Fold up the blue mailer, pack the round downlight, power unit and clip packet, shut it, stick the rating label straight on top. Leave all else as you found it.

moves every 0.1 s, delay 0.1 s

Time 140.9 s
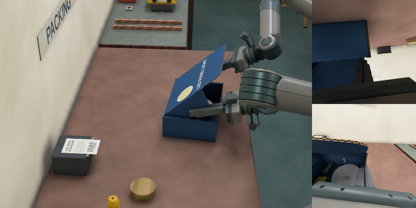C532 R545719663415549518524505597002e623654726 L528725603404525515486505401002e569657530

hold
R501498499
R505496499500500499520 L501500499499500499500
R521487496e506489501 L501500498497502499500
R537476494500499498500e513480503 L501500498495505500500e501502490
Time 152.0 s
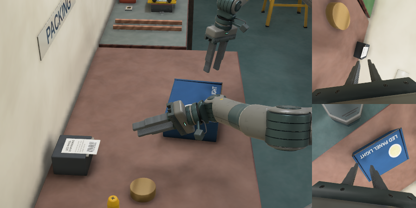C532 R550714661483598494432484428046e626638720 L479718565406534507466412467030e577662491

R495497526504477494500 L457514498478506510500
R495497526504477494496 L458517499479506510500
R495496526504477495500 L463525499482505509500e486531523
R496497527504476495492 L470532499487504507500
R496497527505476495500 L481530499492502504500
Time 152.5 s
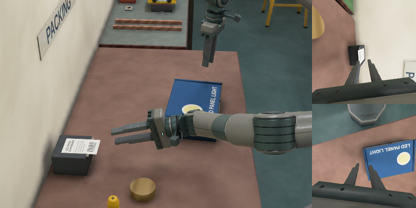C532 R548713672493600496458493409030e624642721 L462726565403523507477403497030e572673499

R496497525505478495500 L490522500
R497497518503484496500 L497511500
hold
R501499503501497499500
R501499500
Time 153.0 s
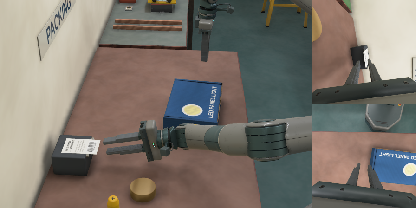C532 R546712680500600499481499402030e622644720 L458733565402521507479402502030e571678501

hold
hold
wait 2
R499498501
hold
hold
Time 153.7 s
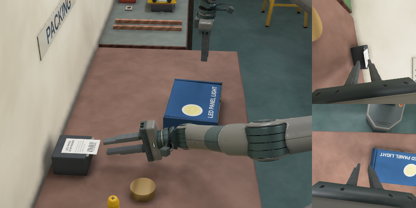C532 R546712680500600500481500402030e622644720 L458733565402521507479402502030e571678501

hold
hold
L488498500
L475498501
L471499501
L477499502
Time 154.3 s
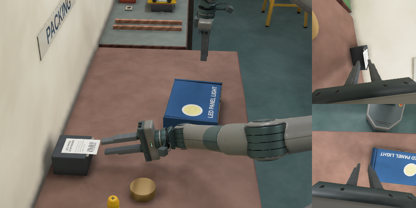C532 R546712680500600500481500402030e622644720 L453733565402521507479402502030e570680505

L488498501
hold
hold
L500499499500500500492
hold
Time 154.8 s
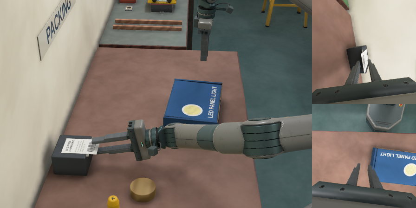C532 R546712680500600500481500402030e622644720 L448733565402521507479402502030e569681507

hold
hold
L502499500501500500478
hold
hold
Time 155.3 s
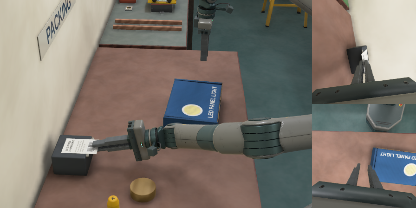C532 R546712680500600500481500402030e622644720 L448732565402520507480402502000e569681507

L502503500
L502502500
L502496500e499495504
L502487500e500488503
L502468500e501477501
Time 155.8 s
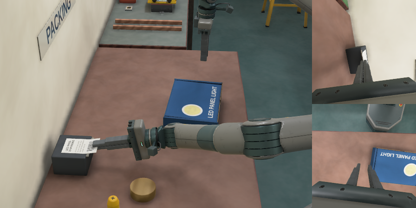C532 R546712680500600500481500402030e622644720 L448732565402520507480402501000e569681507

L502451500e503470498
L502456499e503475498
Le501485502
hold
hold
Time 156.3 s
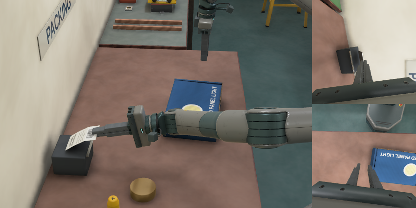C532 R546712680500600500481500402030e622644720 L448719565403521507479402501000e571670506

hold
L501497500
R498499498 L510496508
R491498496 L526493521500501501500
R485498493500499500500 L542491534
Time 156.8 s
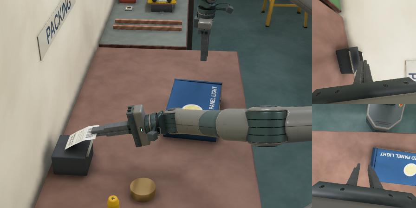C532 R546712680500600500481500402030e622644720 L449719565403521507479402501000e571670506

R482498491 L551489541499502500500
R482498491 L554490543e500486510
R482498491 L555491544500502500500e499486514
R481498491 L555494544e497488520
R481498490500499501500 L555496544500502500500
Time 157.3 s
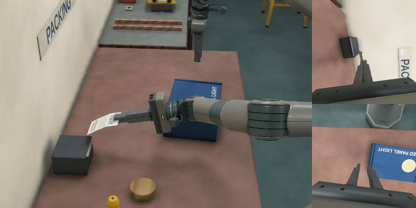C532 R539712677500600500482500402030e616645713 L467715581403521509479402502000e571665507

R482499488 L555498544
R484499487 L555499544500502500500e495496528
R485500485 L555500545e494499533
R487500484 L555500544500502500500e495497536
R488501482 L555501545e495499539
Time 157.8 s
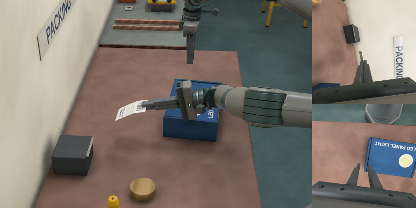C532 R531711672500600499483499402030e610646706 L489715599403521511479402503000e570662516

R490501482 L555501544500502500500e496499543
R491502480 L554500544
R493502480 L554501544500502500500
R494503479 L555501544
R495503479e490502481 L555501544e501505551
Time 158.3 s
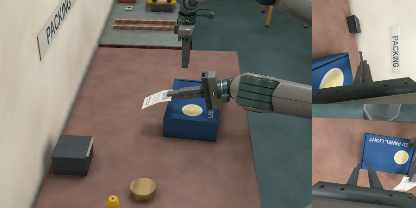C532 R526712665500600500483500401030e605648698 L511715617403521514479402503000e568661533

R496503478 L555500544500501500500e503505554
R497503478 L555500544500502500500e505505554
R497503479 L551506541e506512553
R497503478 L545517535e506517549
R497504479 L533525525500501500500e505524540
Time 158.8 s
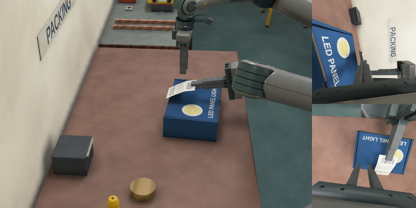C532 R524714655500600500483500402030e602648691 L535717636404521516479402504000e570664559

R497504478 L521526514
R497503478 L510522505
R497503477 L505518500
R498513481 L503512499
R501532488 L502506499
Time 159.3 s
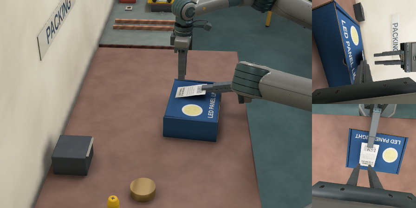C532 R523716648500600500483499402030e600649686 L542726642404521517479402504000e570671565

R503543494
R503540498
R502528499
R501517499 L501499499
R502511499 L502498499
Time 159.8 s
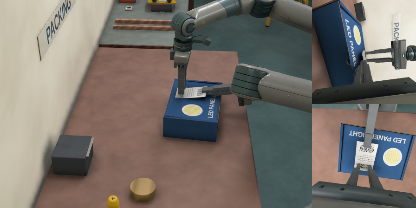C532 R523730645500600500483500401030e597656686 L542727642404521517479402504000e570672566

L503496499
L503495499
hold
R501506500
hold
